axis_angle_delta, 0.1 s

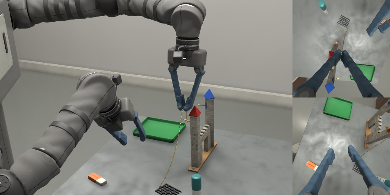R 470 -90 132, 25 51 -82, 97 -8 25, 40. L 622 -54 204, -7 -15 -99, -90 44 0, 0. Camera 604 -1285 806, -7 90 -42, 100 4 -6

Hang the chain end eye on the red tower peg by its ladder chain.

left position: 0.0 0.0 0.0; gripper: 0.0
